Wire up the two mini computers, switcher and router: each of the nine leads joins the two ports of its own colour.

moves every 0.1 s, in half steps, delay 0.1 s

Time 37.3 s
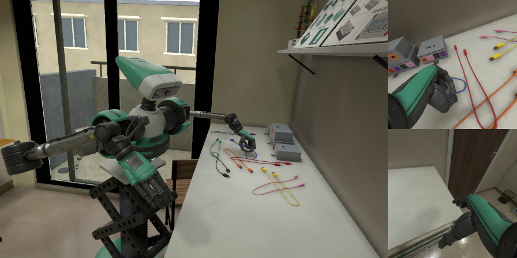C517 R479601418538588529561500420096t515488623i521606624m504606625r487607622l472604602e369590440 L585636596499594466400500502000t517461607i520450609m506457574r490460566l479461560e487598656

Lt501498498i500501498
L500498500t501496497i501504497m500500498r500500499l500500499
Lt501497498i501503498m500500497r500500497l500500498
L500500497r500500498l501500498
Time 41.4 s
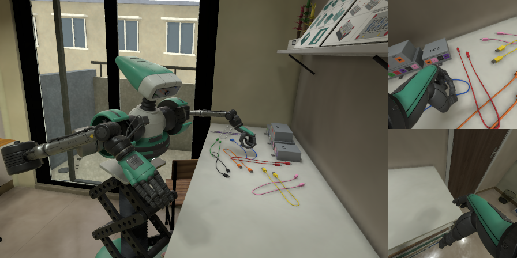C517 R479601418538588529561500420096t515488623i521606624m504606625r487607622l472604602e369590440 L585631599500594466400500502000t517460607i520449608m506457575r490460566l479461560e487598656

Lt501495496i501505496m500500497r500500498l500499498
Lt501497498i501503498r500500497l501500497
L500500500m500500497r500500497l501500497
R499492501e495478506 L499492501i500502499m500500497r500500497l500500498e497472506
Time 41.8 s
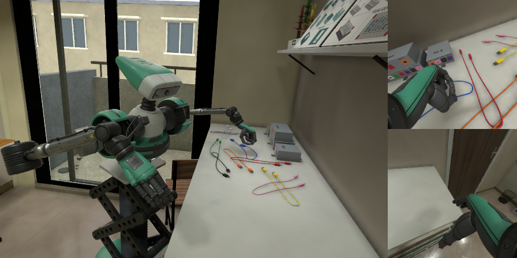C517 R479601418538588529561500420096t515488623i521606624m504606625r487607622l472604602e369590440 L585629600499594466400500502000t517459606i520449608m506457572r490460564l479461558e487598656

R499478501e488452508 L499478501m500500497r500499498e495434509
R497464503e486432509 L499464501499500499500l500499499e498408511
R497456503500500500500e488428508 L499456499t500498499r500499499e499404510
R500446500500500497500e490430505 L500446500e500410508
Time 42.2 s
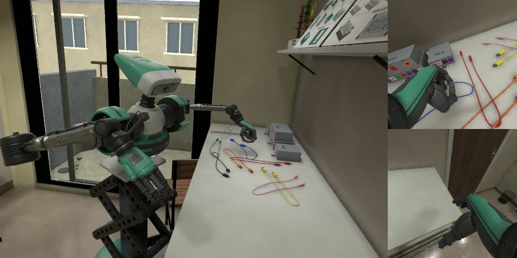C517 R479596419537588528561500420096t515488623i521606624m504606625r487607622l472604602e367582441 L585625600500594466400500502000t517459606i520448608m506456569r490459561l478460555e486586658

R500450500e494436503 L500450500i500502499e503418506
R500458500e496442502 L500458500e502430504
R500464500e496448502 L500464500e502440504
R500464500e497450500 L500464500e502444504
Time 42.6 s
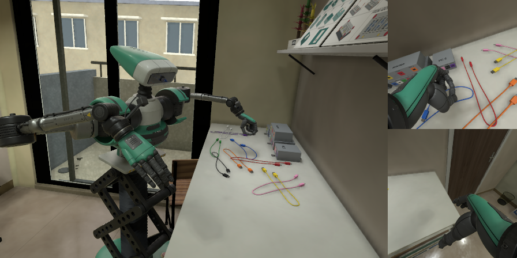C517 R478585419538588528561499420096t515488623i521606624m504606625r487607622l472604602e365568442 L585614600500594466400501502000t517460606i520448608m506456568r490459561l479460555e486568659

R500462500e497448500 L499462499i500501499e503442503
R500462500e497448500 L500460500e503442503
R500462500e497450500 L500462500t500499499e504442501
R501462499e499450499 L501462499e504442501
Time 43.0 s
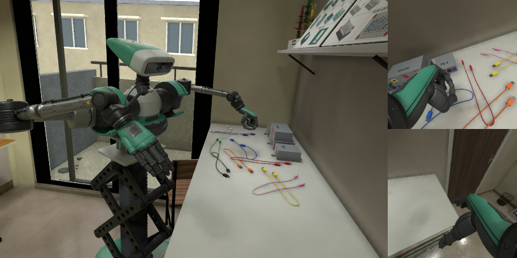C517 R478577419538588528561499420096t515488623i521606624m504606625r487607622l472604602e365557442 L585605600500594466400501502000t517459606i519448608m506457568r490459561l479460555e487556660

R501462499e499448499 L500462500e504440501
R501460499e499444501 L500460500e504438501
R500460500501500501500e499444501 L500460500e506436500
R500468500e499446501 L500466500e507438498
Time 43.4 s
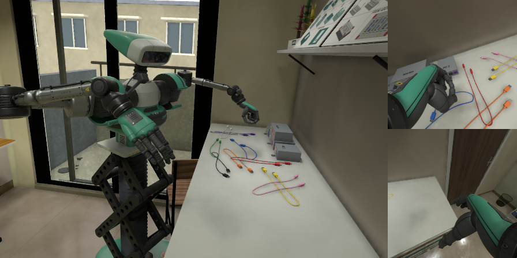C517 R479568418538588528561499420096t515488623i521606624m504606625r487607622l472604602e364545442 L585597600500594466400501502000t517460606i519448608m506457568r490459561l479460555e488543660

R500478500e497450503 L500478500e507444498
R501490499e497466503 L501490499500500503500e507460495
Re500484503 L500498500
hold
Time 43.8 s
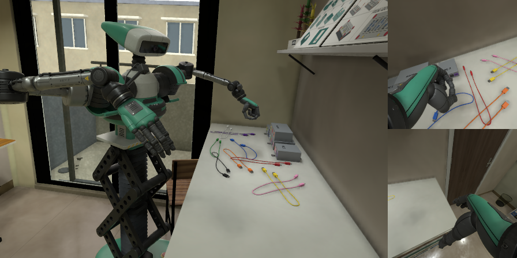C517 R479563418538588528561500420096t515488623i521606624m504606625r487607622l472604602e364535442 L585591600499594466400500502000t517460606i519448608m506457568r490459561l479460555e489531660

Lt501498499
hold
R499498501 L499498501
L495506520499494499500t500501500i500498500m500500501r500500501l500500501
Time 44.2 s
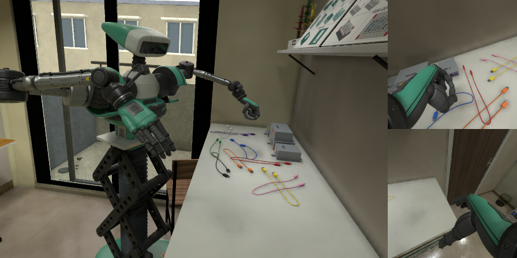C517 R479563418538588529561500420096t515488623i521606624m504606625r487607622l472604602e364535442 L585592600499594466400499502000t517460606i519448608m506457568r490459561l479460555e489531660

L490516543497486497500t500509500i499489500m500500502r500500502l500501502
L483526569497482500500t499513499i498483500m500500502r500501505l500501504
L478532589497484500500t500513499i498484500m500500502r500501503l501501503
L476538600497486500500t500510501i499491500m500500504r500500502l500500502
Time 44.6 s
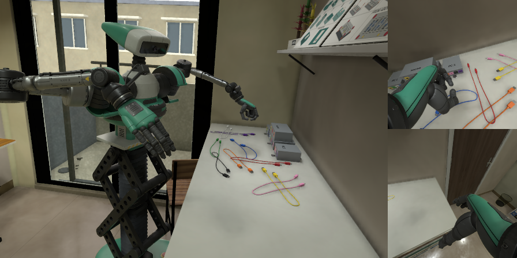C517 R479563418538588528561500420096t515488623i521606624m504606625r487607622l472604602e364535442 L583595609502594465400500494006t517468606i518437608m506457570r490459563l478461557e484529660

L476540600497488500500t500505501i499497500r500500501l500500501
L477542599499488499500
L477544596499490499500
L478546594500490500500i500501500
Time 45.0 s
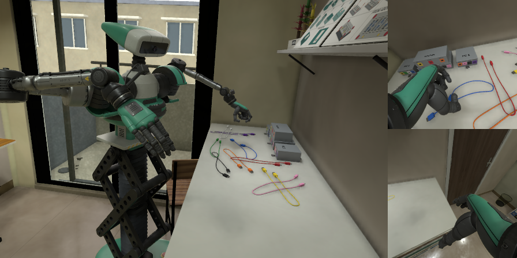C517 R479563418538588529561500420096t515488623i521606624m504606625r487607622l472604602e364535442 L578604630506593463401500484019t517477606i517429608m506457574r490460566l478461559e475529661

L480546596500488500500
L480550593497488500500
L478554591497488500500
L481560586499486499500
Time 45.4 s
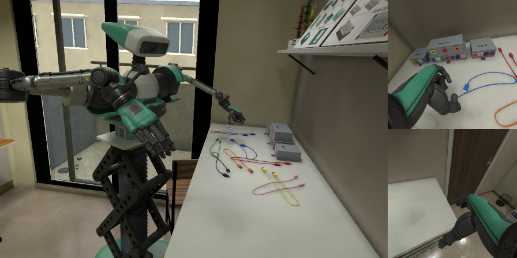C517 R479563418538588529561500420096t515488623i521606624m504606625r487607622l472604602e364535442 L574615651510592462403500476019t517477606i517430608m506457574r490460566l478461560e469537663

L485566576499486499500
L491566551500486500500
L498560526500486500500
L500538508501490499500
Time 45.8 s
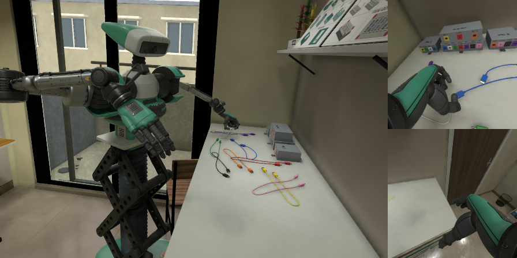C517 R479563418538588528561500420096t515488623i521606624m504606625r487607622l472604602e364535442 L570629666514591462406500466019t517477606i517430608m506457574r490460566l478461560e467548663

L500514503
hold
hold
hold
